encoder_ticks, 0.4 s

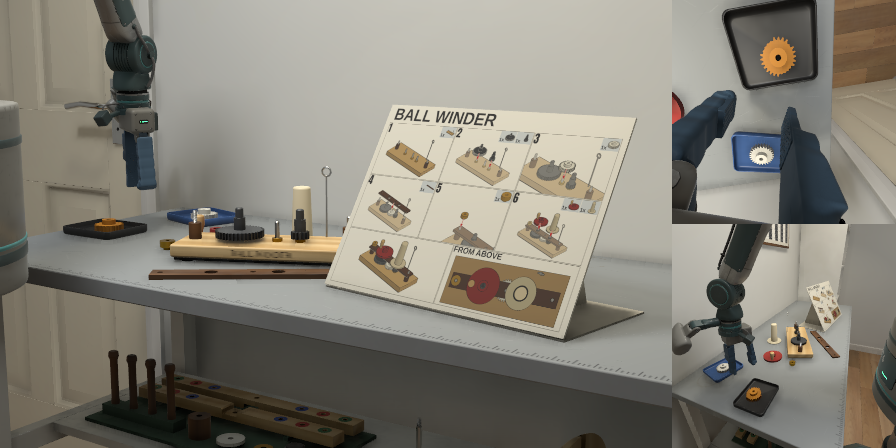R joints -11 57 93 4 28 36, 618 118 93, 4 4 -100, 48 87 5, 58. Torso joints 327. Base. Camera -915 -1293 367, 84 52 -18, 52 -85 -1
1928,2692,3102,2096,2369,2456,58,327,0,0,2048

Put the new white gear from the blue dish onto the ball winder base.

1988,2781,2867,2093,2541,1920,58,327,0,0,2048
